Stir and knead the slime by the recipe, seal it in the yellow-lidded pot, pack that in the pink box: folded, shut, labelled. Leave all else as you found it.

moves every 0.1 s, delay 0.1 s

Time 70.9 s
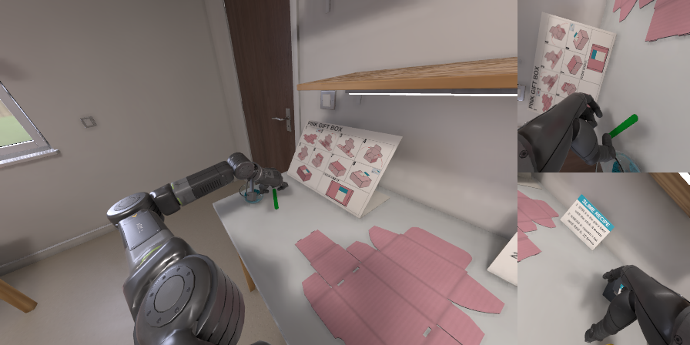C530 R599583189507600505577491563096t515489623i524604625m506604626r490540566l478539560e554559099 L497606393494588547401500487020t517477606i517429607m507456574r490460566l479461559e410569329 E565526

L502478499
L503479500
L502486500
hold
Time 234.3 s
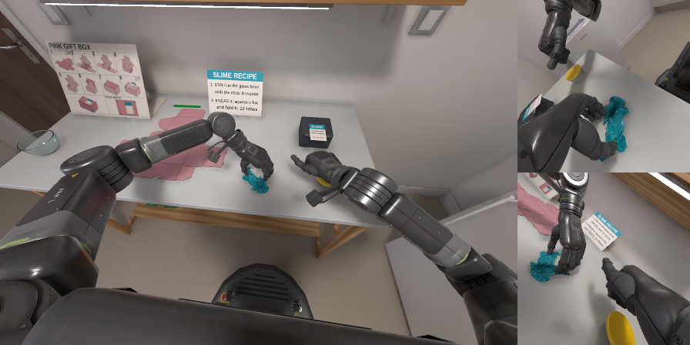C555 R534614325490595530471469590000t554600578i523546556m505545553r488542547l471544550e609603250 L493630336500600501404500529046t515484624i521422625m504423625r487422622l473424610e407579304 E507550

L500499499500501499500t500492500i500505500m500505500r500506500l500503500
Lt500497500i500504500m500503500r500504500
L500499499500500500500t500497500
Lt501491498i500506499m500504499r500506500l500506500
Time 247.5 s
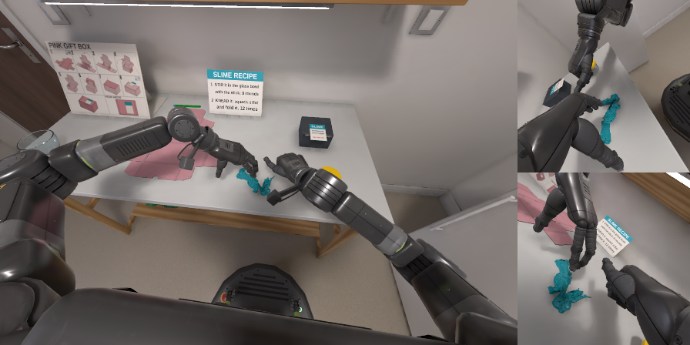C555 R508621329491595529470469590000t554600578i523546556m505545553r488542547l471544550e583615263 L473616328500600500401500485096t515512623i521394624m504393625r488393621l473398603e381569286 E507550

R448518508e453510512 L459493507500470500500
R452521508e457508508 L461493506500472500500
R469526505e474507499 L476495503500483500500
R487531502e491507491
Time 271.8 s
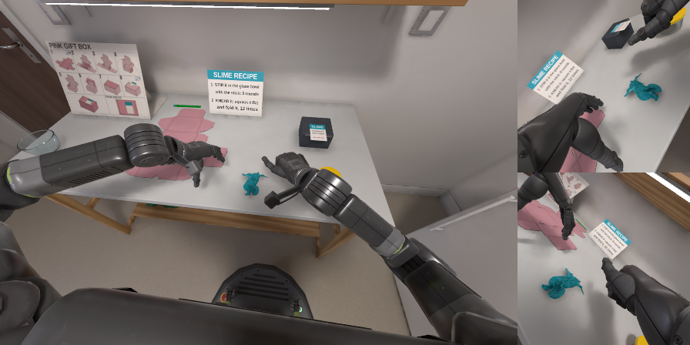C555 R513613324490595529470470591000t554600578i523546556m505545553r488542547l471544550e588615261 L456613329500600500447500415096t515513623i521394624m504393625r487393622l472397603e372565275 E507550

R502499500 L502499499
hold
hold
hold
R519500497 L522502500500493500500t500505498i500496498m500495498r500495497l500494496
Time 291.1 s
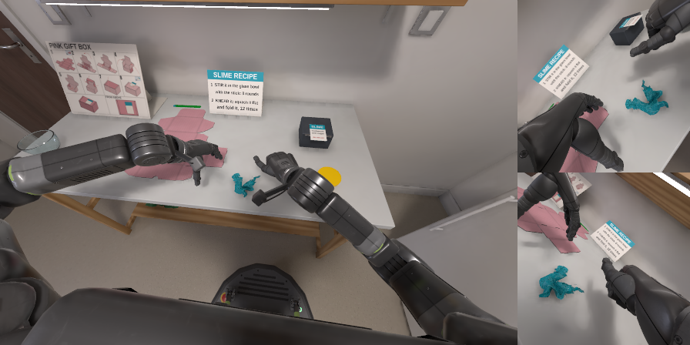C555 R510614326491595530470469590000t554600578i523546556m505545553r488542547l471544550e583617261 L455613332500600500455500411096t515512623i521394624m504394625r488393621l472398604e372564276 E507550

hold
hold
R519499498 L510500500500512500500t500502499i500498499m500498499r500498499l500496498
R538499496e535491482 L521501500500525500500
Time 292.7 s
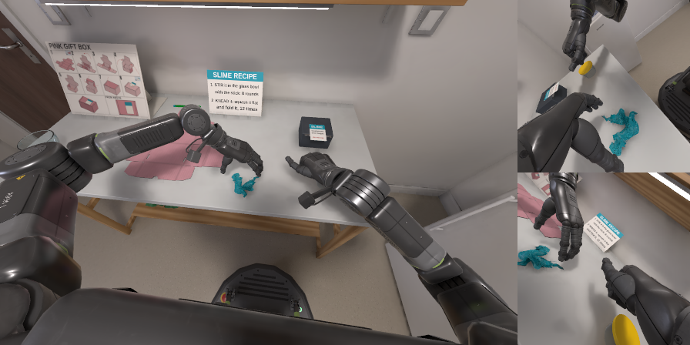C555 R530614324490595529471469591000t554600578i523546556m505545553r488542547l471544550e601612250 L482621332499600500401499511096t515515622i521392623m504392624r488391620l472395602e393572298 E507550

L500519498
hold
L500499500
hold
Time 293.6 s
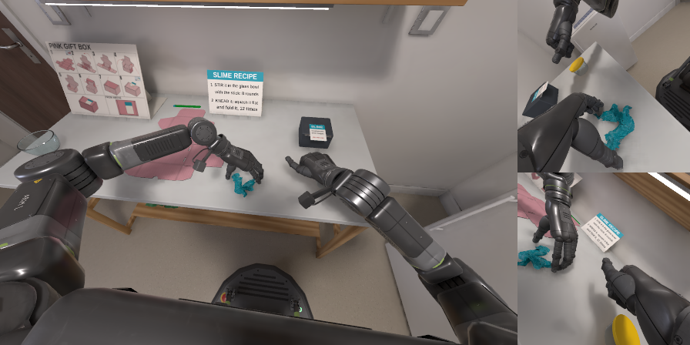C555 R530614324490595529471469591000t554600578i523546556m505545553r488542547l471544550e601612250 L482630332500600500401500511089t515506624i521401626m504402625r488400622l472402606e394576297 E507550

L501498500t500489500i500511500m500513500r500512500l500509503
L503498500t500487500i500513500m500512500r500513500l500513502
L504498499t500487500i500512500m500512500r500512500l500512500
L504498499t500488500i500512500m500512500r500512500
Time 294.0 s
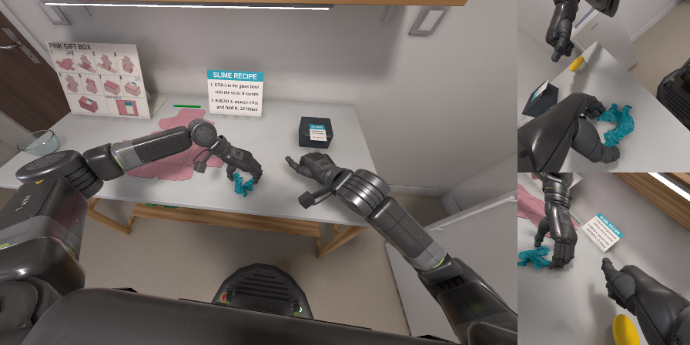C555 R530614324490595529471469591000t554600578i523546556m505545553r488542547l471544550e601612250 L483630332500600500401500511062t515493624i521415625m504417625r488416621l473417610e394576297 E507550

L504498499t500489500i500512500m500510500r500510500l499507499
L504499500t500490500i500505500m500505500r500505500
L504499500t500497500i500505500m500503500r500504500
L503499499t500497500e502497503
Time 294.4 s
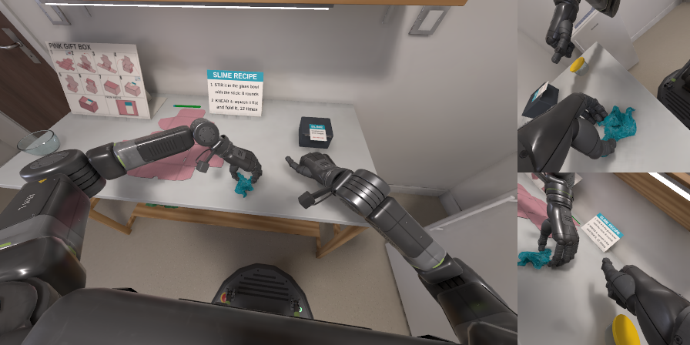C555 R530614324490595529471469591000t554600578i523546556m505545553r488542547l471544550e601612250 L485630333500600500401500511039t515480624i521426625m504427625r488426621l472425609e396576298 E507550

L503499499t500497500i500503500r500505500l500504500
L503499499t501485497i500508498m500504499r500506500l500506500
L504499500t502476494i500513497m500507498l500506500
L504499500t501483496i500510498m500506499r500504500l500505500
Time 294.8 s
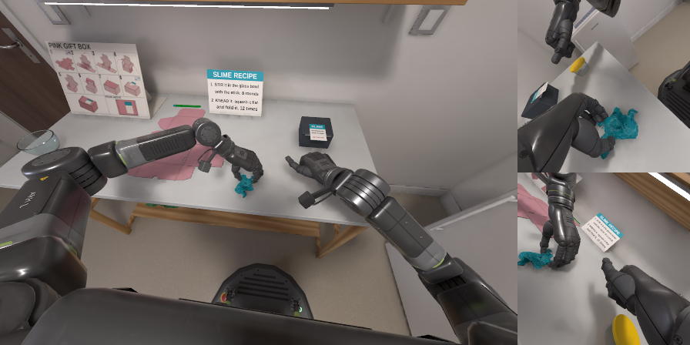C555 R530613324490595529471469591000t554600578i523546556m505545553r488542547l471544550e601612250 L486630332500600500401500511027t516473623i521432625m504430625r488432621l472430609e396575299 E507550

L504499499t500495499i500504500r500504500l500504500
L503499499t499504502m500502501r500505500l500504500
L503499499t499506502r500505500l500504500
L503499500t500505502i500500501l500504500
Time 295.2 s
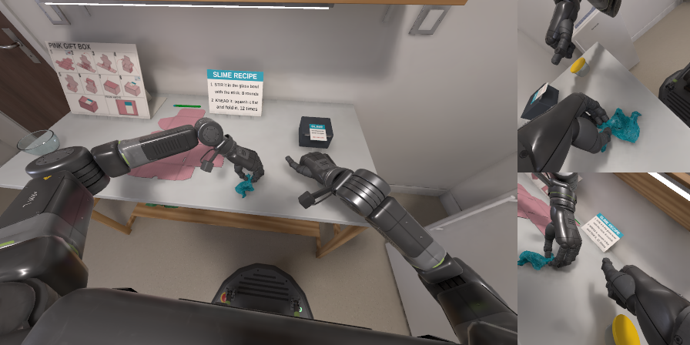C555 R530613324490595529471469591000t554600578i523546556m505545553r488542547l471544550e601612250 L487630333500600500401500511013t516465622i521438624m504435624r488437622l472435609e397576299 E507550

L504499500m500501500r500503500
L503499500t500503501l500502500
Lm500501500r500502500l500502500
L501500499
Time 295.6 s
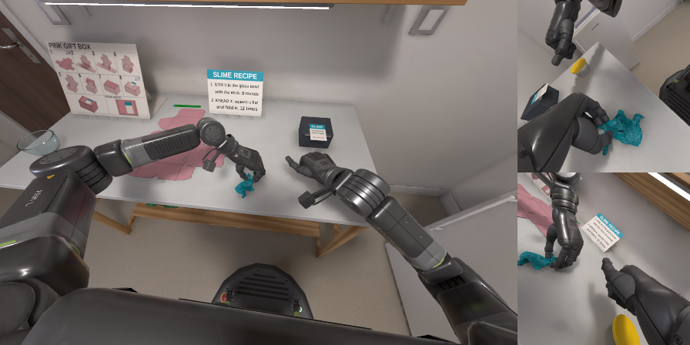C555 R530613324490595529471469591000t554600578i523546556m505545553r488542547l471544550e601612250 L488630333500600500401500511018t515470624i521438625m504437625r488441622l472439609e398576300 E507550

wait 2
Lt500501500
hold
Lt500504501i501496501m500496501r499496501l500496501
Lt500519503i501481503m499481503r499483504l498484502
Lt500531502i500463501m500469503r500464502l498466498
Lt500534499i500462498m500467501r500459499l500467495
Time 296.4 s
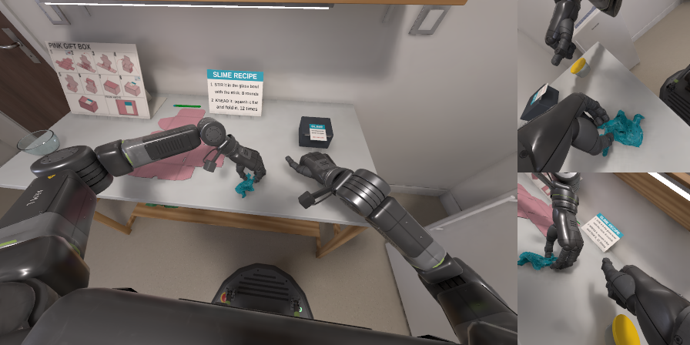C555 R530613324490595529471469591000t554600578i523546556m505545553r488542547l471544550e601612250 L489630333500600500401500511038t515481626i521428627m504426627r487432624l471430611e398576300 E507550

Lt500525496i499469494m500477499r501471497
Li500489496m500481496r500484497l502488494
Li500497499m500487496l501493497
Lm500493498
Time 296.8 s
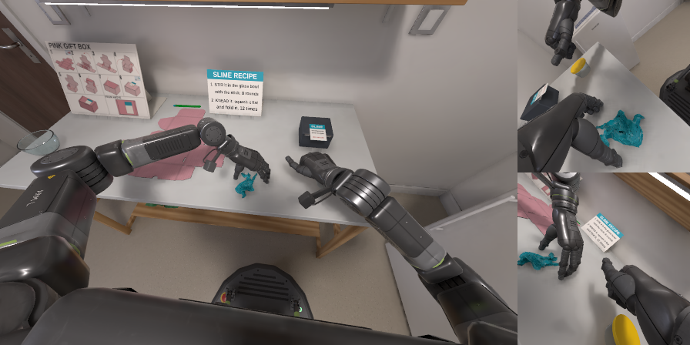C555 R530613324490595529471469591000t554600578i523546556m505545553r488542547l471544550e601612250 L489630333500600500401500511096t515511623i521393624m504394626r487395622l472400604e398576300 E507550

Lt500501500i500501501m500501500
Lr500499500l500498499
Lm500503501
hold
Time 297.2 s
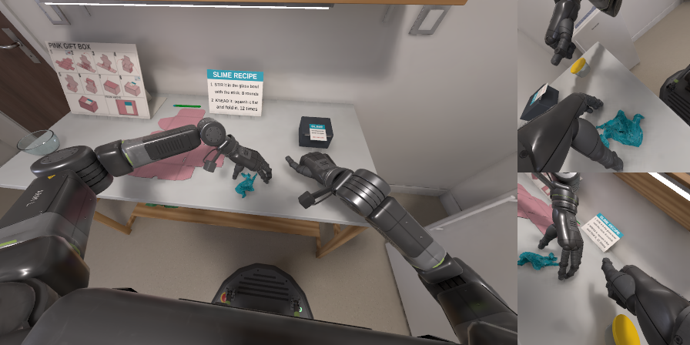C555 R530613324490595529471469591000t554600578i523546556m505545553r488542547l471544550e601612250 L489630333500600500401500511096t515512623i521394624m504392625r487393622l472396602e398576300 E507550

L498487499
L495467499500498500500
R488503501 L488461500500491500500
R466509505 L480473498500479500500
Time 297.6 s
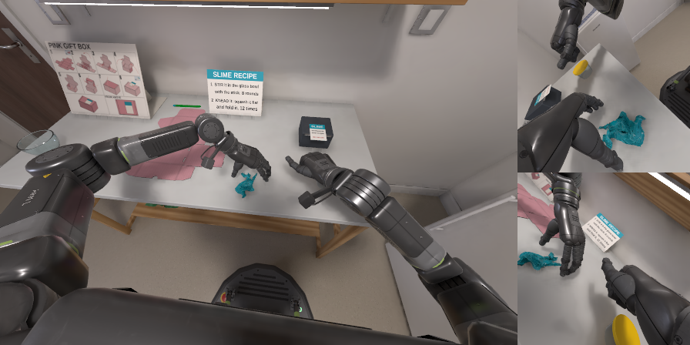C555 R530613324490595529471469591000t554600578i523546556m505545553r488542547l471544550e599612251 L487622333500600500400500509096t515512623i521394624m504393625r487393622l472395602e395571299 E507550

R448514508 L472487498500470500500
R441515509 L468492498500467500500e467486474
R442516509 L467494498499467500500
R443516509501500500500 L469494498499467500500
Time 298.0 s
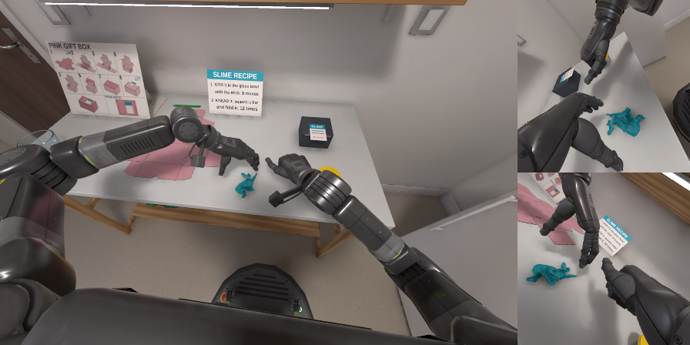C555 R509620328490595529471470591000t554600578i523546556m505545553r488542547l471544550e580620259 L476616333500600500405500468096t515512623i521394624m504393625r487393622l472395602e383566289 E507550

R445517508e454507513 L469495497500467500500
R447518508e457504511 L469494497500467501500
R459523507t502499500 L469494498500467500500
R476530503t507497502 L471493498500468500500i502497499
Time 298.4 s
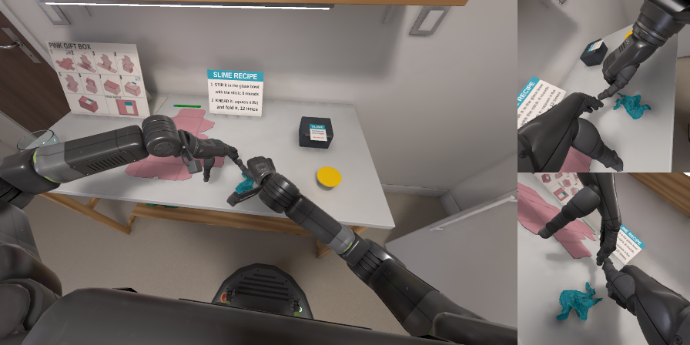C555 R487627332490595529471469591000t550602577i523546556m505545553r488542547l471544550e562622263 L462615332500600500431500428096t515512623i519397625m504393625r487393622l472395602e374564279 E507550

R493530501t507498502 L477495498500475501500
R500523499t502499501 L489497499500487501500
R502516499t499501500 L498499500500496500500
R501514500
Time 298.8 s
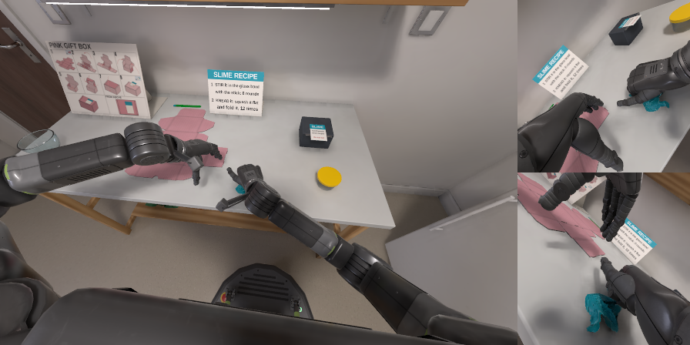C555 R483638332491595529471469590000t558599579i523546556m505545553r488542547l471544550e561624260 L455613332500600500454500411096t515512623i521394624m504393625r487393622l472395602e372563276 E507550

R501511500t498501499
R501507499
hold
Rt499500500
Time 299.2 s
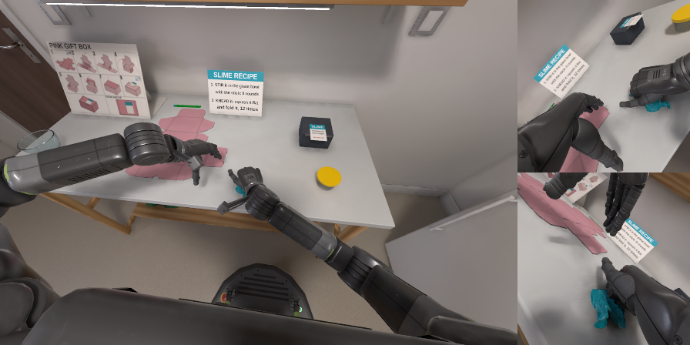C555 R483641333490595530471468590000t555600578i523546556m505544553r488542547l471544550e561624259 L454613332500600500455500411096t515512623i521394624m504393625r487393622l472395602e372563276 E507550

R502494499
R503473499e500494511
R511457498e505491515
R523456495e514491511
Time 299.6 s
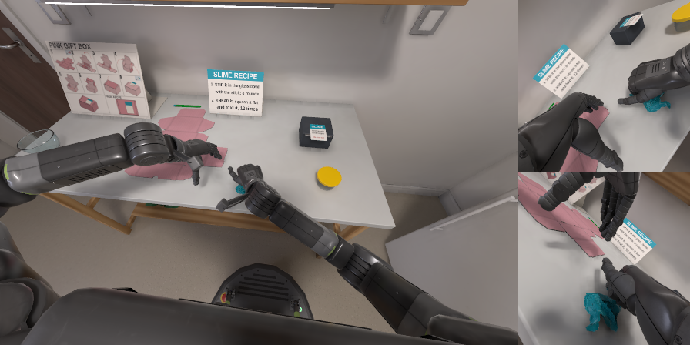C555 R484631332490595530471469590000t554600578i523546556m505545553r488542547l471544550e562622262 L454613332501600500455500411096t515512623i521394624m504393625r487393622l472395602e372563275 E507550

R536465491e524493503
R544470490e532493499
R548473489 L501499499
R550474489
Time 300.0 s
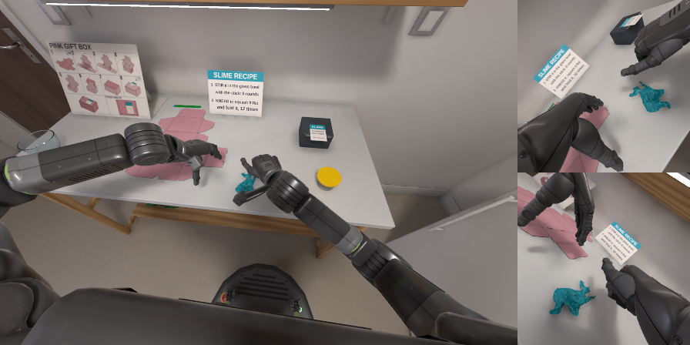C555 R501619329490595530471469590000t554600578i523546556m505545553r488542547l471544550e574620262 L454614332500600500455500411096t515512623i521394624m504393625r487393622l472395602e372563276 E507550

R539480491
R520490495
hold
R500499500
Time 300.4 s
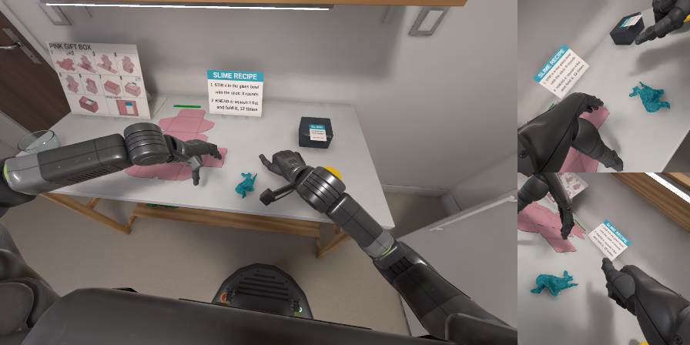C555 R510613326490595530471469590000t554600578i523546556m505545553r488542547l471544550e582618260 L454613332500600500455500411096t515512623i521394624m504393625r487393622l472395602e371563275 E507550

hold
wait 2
R502499500 L502499499
L502499499
L502499499
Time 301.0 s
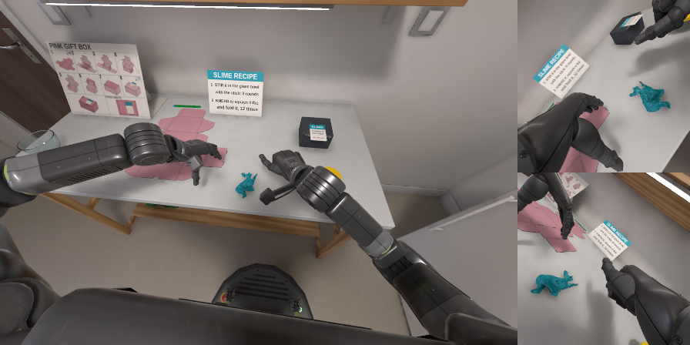C555 R511613327490595529471469590000t554600578i523546556m505545553r488542547l471544550e582618260 L454614332500600500455500411096t515512623i521394624m504393625r487393622l472395602e372563275 E507550

hold
hold
R520500497 L525502497500495501500t500503498i500497498m500497498r500497498l500497498
R538500495 L550505495500490501500t500508496i500494496m500493496r500493496l500494496
R548500494 L565506494500489501500e552523556
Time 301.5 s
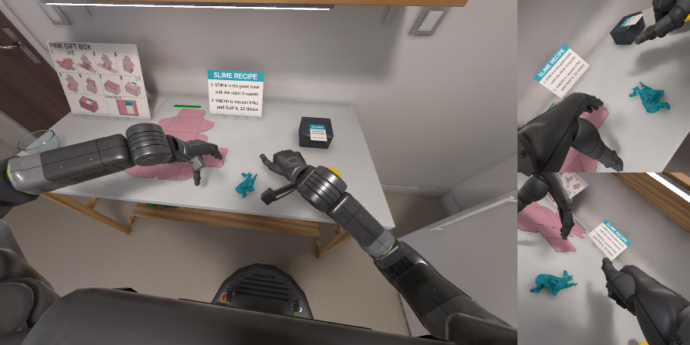C555 R516613326491595530471469590000t554600578i523546556m505545553r488542547l471544550e590617257 L461614331500600500459500409096t515513622i521393623m504392624r487392621l472394601e380568285 E507550

R545500494 L562507495500489501500t500505498e556521550
R528500496 L548513496500490500500t500501499e549520535
R509499498 L532520496500493500500
L515527497
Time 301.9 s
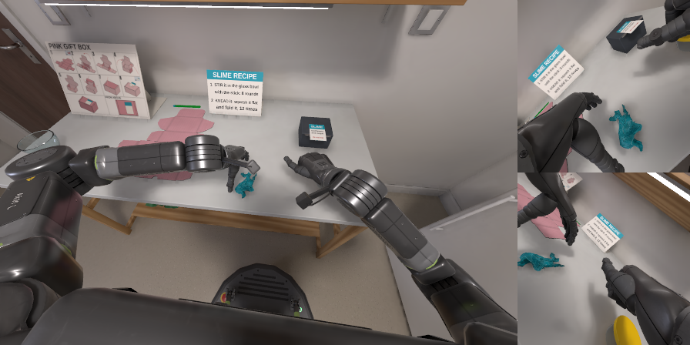C555 R529614324490595530471469590000t554600578i523546556m505545553r488542547l471544550e598613249 L482619329500600499473499404096t515519619i521388620m504386621r487386618l472389598e397576300 E507550

L505529498
L500520499
L500507499
hold
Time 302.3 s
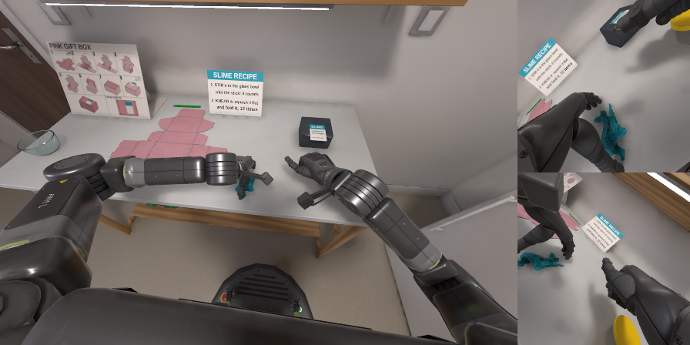C555 R530614324490595529471469590000t554600578i523546556m505545553r488542547l471544550e599613249 L485629329499600499474499403096t515519619i521388620m504386621r487386618l472389598e400581299 E507550

L500499499
hold
hold
L499499500
R499499499 L498499500
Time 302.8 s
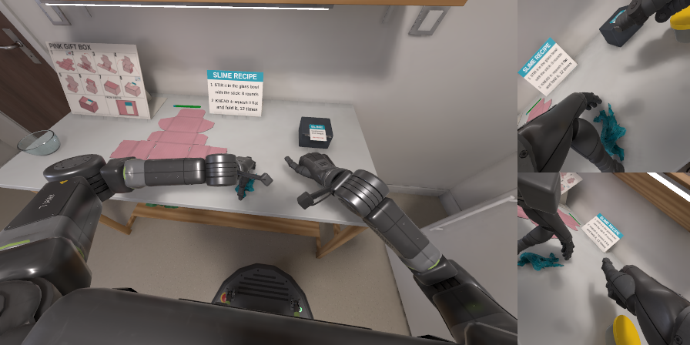C555 R530614324490595529471469590000t554600578i523546556m505545553r488542547l471544550e599613249 L485629329499600499474499403096t515519619i521388620m504386621r487386618l472389598e400581299 E507550

hold
hold
hold
L501504499501499500500t500495503i500503502m500506503r500506503l500509506
L501509499t500490505i500508505m500511504r500512504l500513508
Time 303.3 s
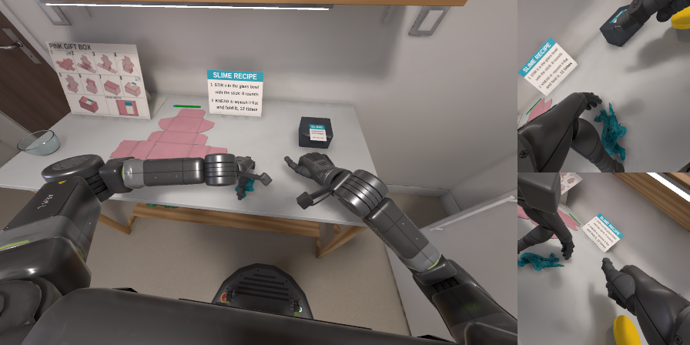C555 R529614324490595529471469590000t554600578i523546556m505545553r488542547l471544550e599613250 L485629329500600499474499403096t515519619i521388620m504386621r487386618l472390598e399581299 E507550

L501507499t500489505i500509505m500512504r500513503l500513507
Lt500489503i500511504m500511502r500511501l500509504
L500500500t500490501i500512501m500510501r500510500l500508504
L500499500t500489500i500511500m500513500r500513500l500508503
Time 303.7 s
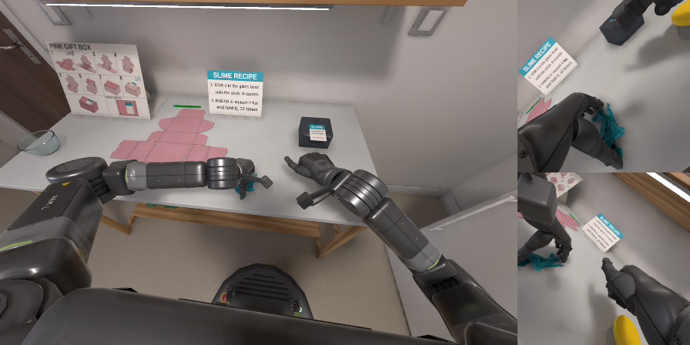C555 R529614324490595529471469590000t554600578i523546556m505545553r488542547l471544550e599613250 L485631329500600501475501403094t515507624i521399626m504397625r487401621l472405606e400582298 E507550

L500499501t500488500i500510500m500513501r500513500l500512502
L500498502t500488500i500512500m500513500r500513500l500515501
L500498502t500488500i500512500m500512500r500512500l500512500
L500498502t500489500i500511500m500512500r500512500l500505500
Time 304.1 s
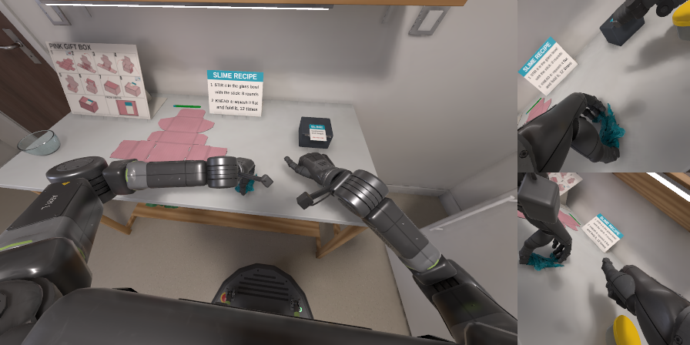C555 R529614324490595529471469590000t554600578i523546556m505545553r488542547l471544550e599613250 L485631330500600500475500403066t515494624i521414626m504412625r487417621l472420609e400582299 E507550

L500498502t500489500i500512500m500512500r500511500l500505500
Lt500490500i500511500m500512500r500505500
L500499501t500491500i500505500m500505500r500503500
L500499502t500497500i500503500m500505500
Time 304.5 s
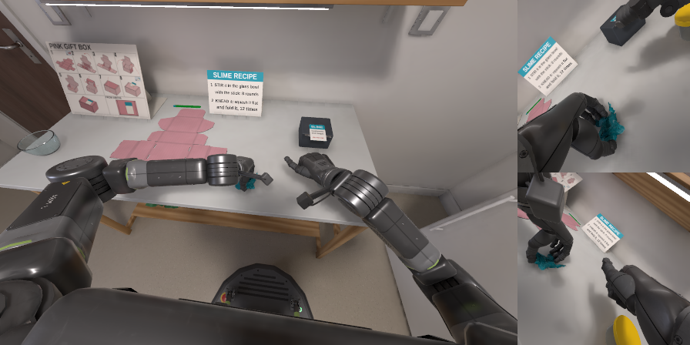C555 R529614324490595529471469590000t554600578i523546556m505545553r488542547l471544550e599613250 L485630331499600500475500403041t515482625i521428626m504426625r487428621l472426609e400582299 E507550

L500499502t500496500m500503500
L500499502t500495499i500504499m500502500r500505500l500504500
Lt501483496i499510498m500504499r500506500l500506500
L501500501t502475493i499514497m500507498
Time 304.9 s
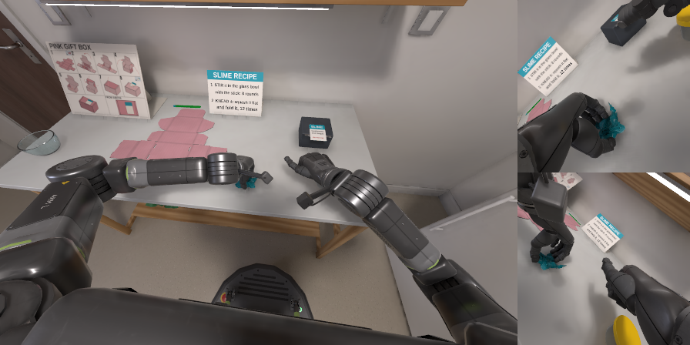C555 R529614324490595529471469590000t554600578i523546556m505545553r488542547l471544550e599613250 L485630332499600500475500403034t515479624i521430625m504428625r487431621l472429609e400581299 E507550

L501500502t502481495i499511498m500506498r500503500
L500500502t501492498i500505499m500504499r500503500l500503500
L500499502t500501501i500502500m500502500r500504500l500504500
Lt499504502i500500501m500501501
